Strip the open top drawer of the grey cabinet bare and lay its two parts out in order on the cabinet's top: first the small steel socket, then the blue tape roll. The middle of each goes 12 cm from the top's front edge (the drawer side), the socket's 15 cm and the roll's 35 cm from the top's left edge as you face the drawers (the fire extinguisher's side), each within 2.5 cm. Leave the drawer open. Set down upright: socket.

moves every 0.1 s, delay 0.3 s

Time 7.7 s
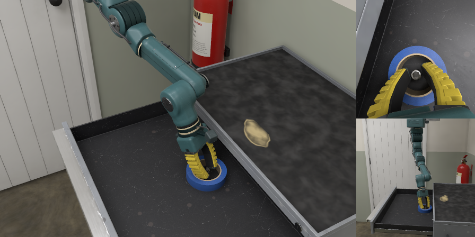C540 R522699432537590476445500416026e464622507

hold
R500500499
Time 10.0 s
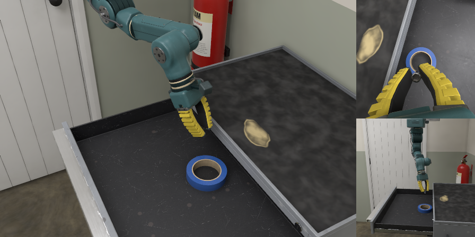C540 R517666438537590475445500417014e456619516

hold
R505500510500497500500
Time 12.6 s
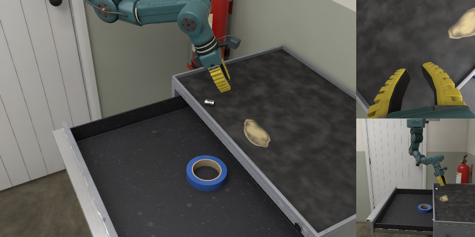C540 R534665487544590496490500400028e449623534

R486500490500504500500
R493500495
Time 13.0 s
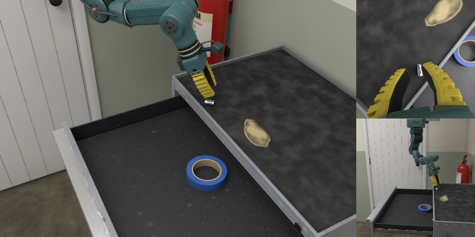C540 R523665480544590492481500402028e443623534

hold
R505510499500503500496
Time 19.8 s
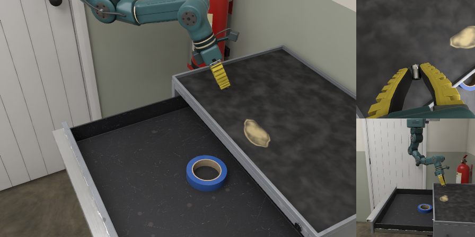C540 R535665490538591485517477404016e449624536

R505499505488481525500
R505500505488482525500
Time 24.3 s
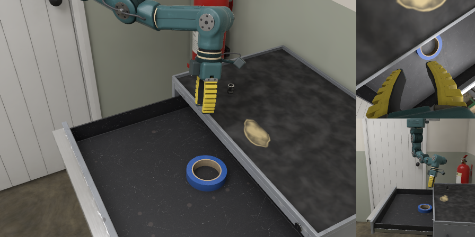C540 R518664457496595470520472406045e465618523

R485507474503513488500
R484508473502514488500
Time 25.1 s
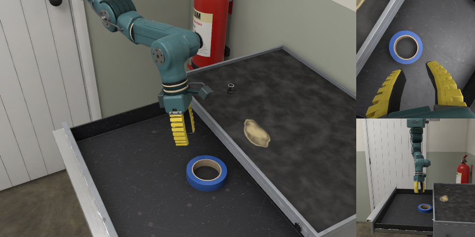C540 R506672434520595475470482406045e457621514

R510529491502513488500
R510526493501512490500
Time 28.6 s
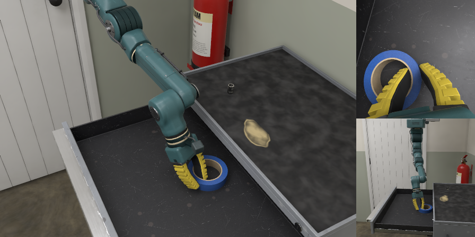C540 R514701423538588471439500421015e461624503

R492463494500503500500
R495458495500502500500
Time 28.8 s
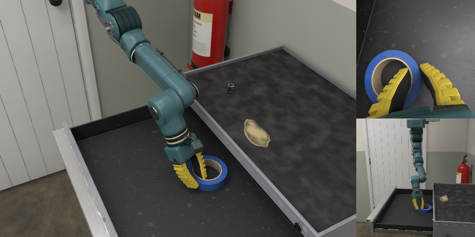C540 R514699423537588472439500421014e461624504

R499456497
R501457499
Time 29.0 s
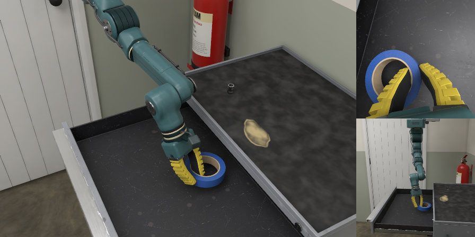C540 R512693422537588471438500421014e459624505

R501461499
R500471499
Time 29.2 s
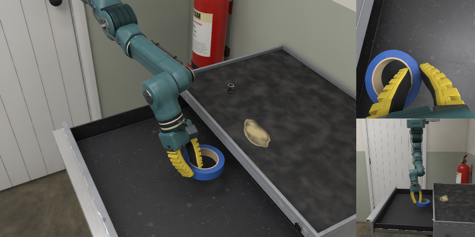C540 R510684421537588470437500422014e458623506

R501480499
R501490500
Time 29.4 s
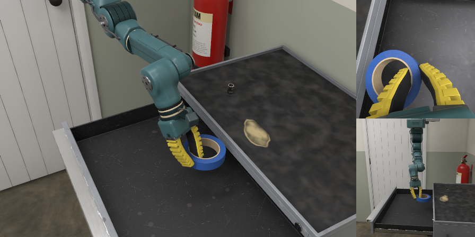C540 R510675421537588470437500423014e457621506

hold
hold
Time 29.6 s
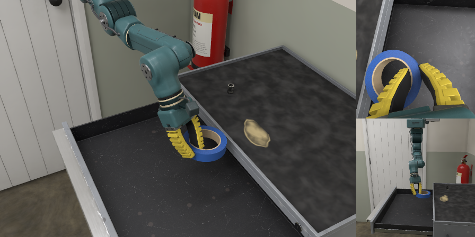C540 R510668420537588470437500423014e458620506

hold
R510500504500498500500e504493500
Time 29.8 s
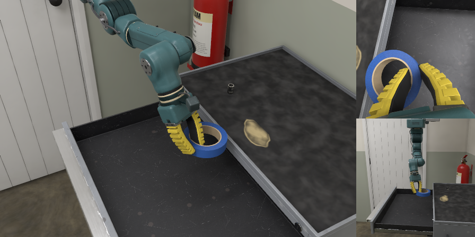C540 R511665420537588470437500423014e458619506

R522500508500495500500
R535499512500493500500
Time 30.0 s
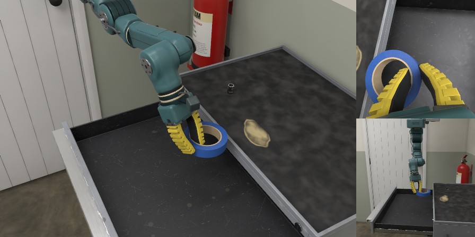C540 R511665420537588470437500423014e458619506

R541500517500491500500
R546498518500490499500
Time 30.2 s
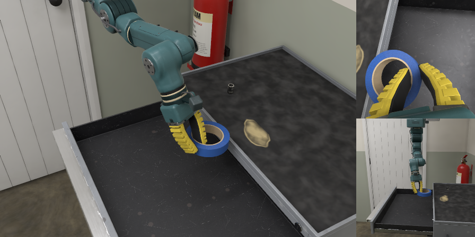C540 R514665422537588471439500421014e459618506

R547499518500490499500
R547499518500490499500
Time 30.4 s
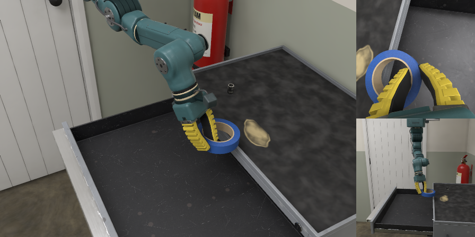C540 R522665425538588473443500417014e462616505

R546500518500490500500
R545501517500490500500
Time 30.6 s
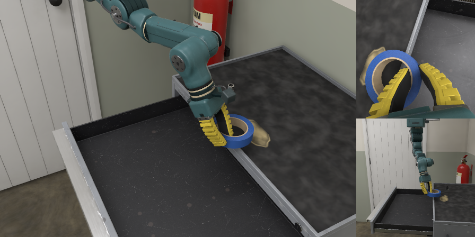C540 R532665429541588476450500413014e466614505

R543502516500491499500
R531510512500494499500
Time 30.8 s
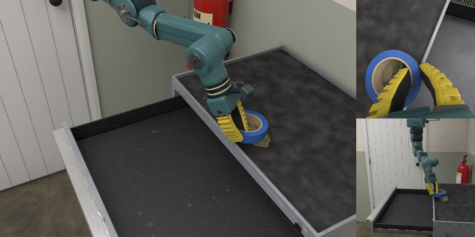C540 R543665433542588480457500410014e471612505

R519517508
R508517503
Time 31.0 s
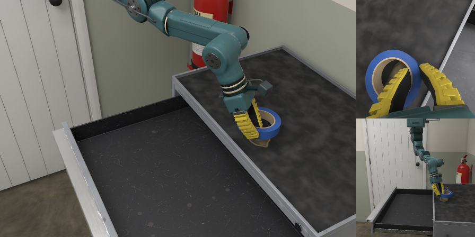C540 R553666437544588483464500407014e478608504

R503511501
R500506500
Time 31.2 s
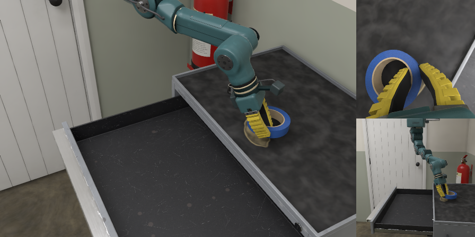C540 R559669439544588485467500405014e483605503

hold
hold
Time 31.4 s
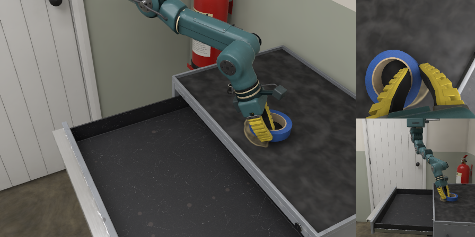C540 R560672440545588484467500406014e485604503

R499500499
R499500499500500501535
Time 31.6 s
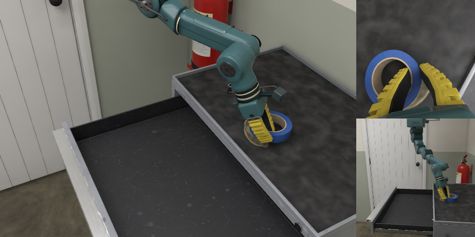C540 R560673440545588485467500406014e485604503

hold
hold
hold
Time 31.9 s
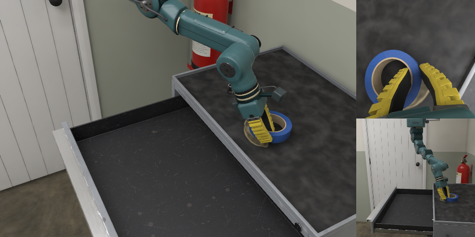C540 R560673440545588485467500406014e485604503

hold
hold
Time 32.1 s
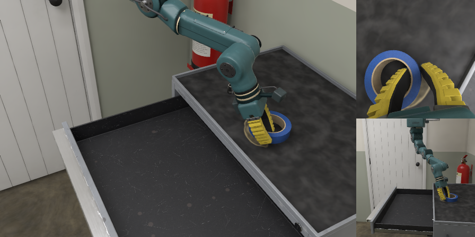C540 R560673440544588485467500406028e485604502

R500499500
R498491501
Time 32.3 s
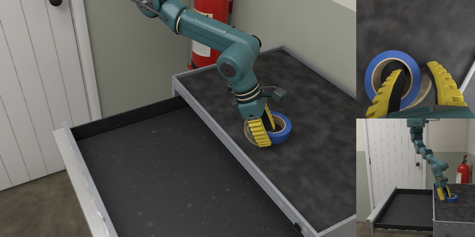C540 R560673440544588485467500406045e485604502

R495482502
R490474504
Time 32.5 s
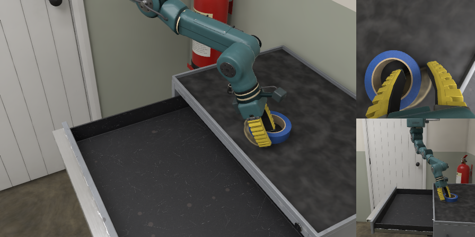C540 R560673440544588485467500406045e485604503

R487467505
R483464506
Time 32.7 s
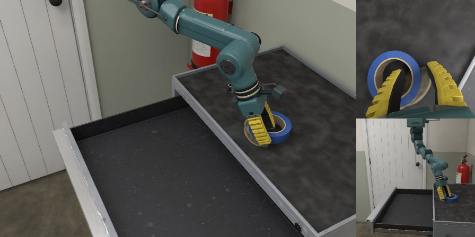C540 R560670440544588484467500406045e484604503

R480463506
R479466507
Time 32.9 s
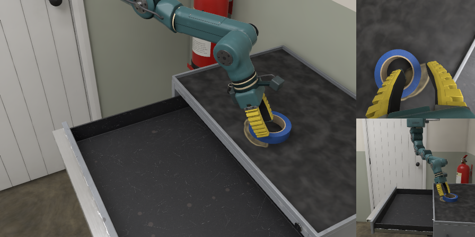C540 R557664441545588484467500406045e482606505

R481469506
R486476505
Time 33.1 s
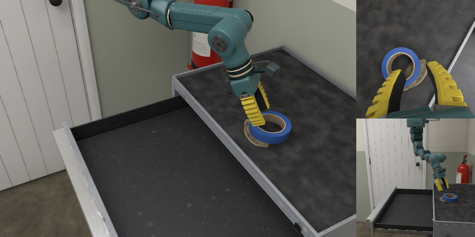C540 R553655442545588484467500406045e478607507

R491484503
R495492502
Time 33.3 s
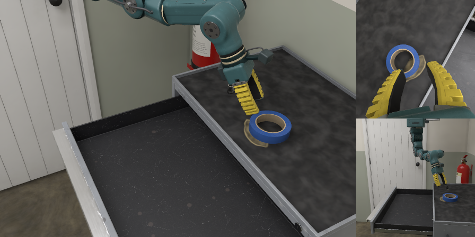C540 R548648444545588484467500406045e474608509

hold
hold
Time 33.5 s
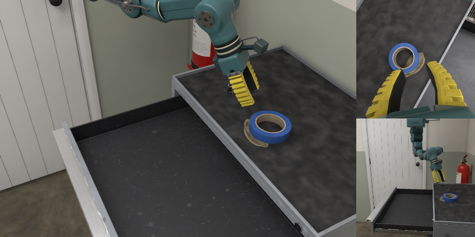C540 R546643445545588484467500406045e472608510

hold
hold
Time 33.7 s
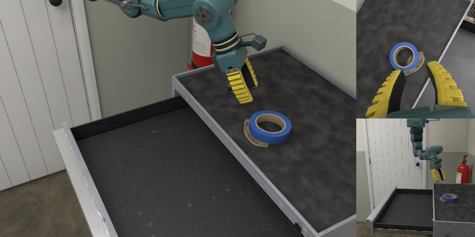C540 R545642445544588484467500406045e472608510

hold
hold
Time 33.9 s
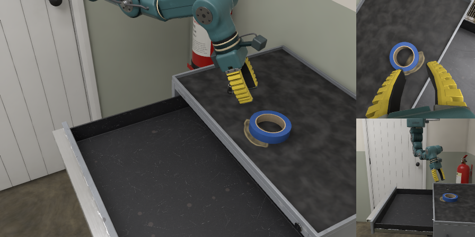C540 R545642445544588484467500406045e472607510

hold
hold
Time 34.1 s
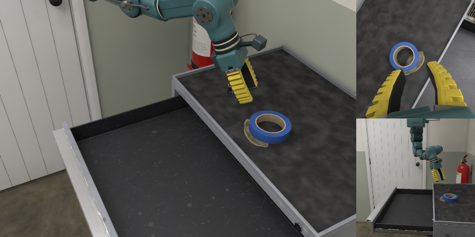C540 R545642445544588485467500406045e472607510

hold
hold
